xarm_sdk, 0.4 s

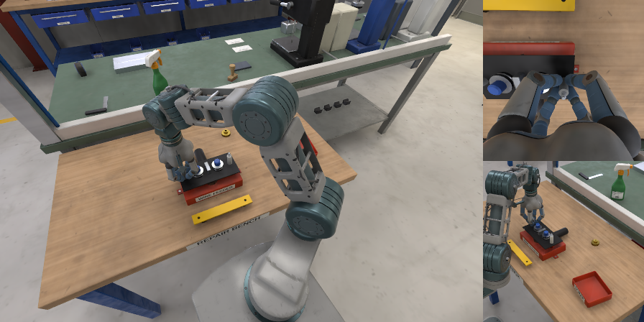R 492 83 97, 0 0 -100, 77 64 0, 14, tips 0 -16 158, 17 0 158, 0 17 158, -17 0 158. Base. Camera 7 126 688, 56 -31 -76, -48 -88 0
arm.set_servo_cartesian([491.7, 83.5, 97.3, 179.9, 0.1, 129.9])
arm.set_gripper_position(74)
arm.move_thumb(0.0, -16.0, 158.3)
arm.move_index(16.7, 0.0, 158.4)
arm.move_middle(0.0, 16.9, 158.3)
arm.move_ring(-16.5, 0.0, 158.2)
base.move(0.0, 0.0, 0.0)

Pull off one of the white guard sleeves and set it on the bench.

arm.set_servo_cartesian([491.8, 83.5, 96.9, 179.9, 0.1, 129.9])
arm.set_gripper_position(0)
arm.move_thumb(0.0, -7.8, 153.8)
arm.move_index(3.9, 0.0, 151.4)
arm.move_middle(0.0, 5.0, 151.5)
arm.move_ring(-4.5, 0.0, 151.5)
base.move(0.1, 0.0, 0.0)
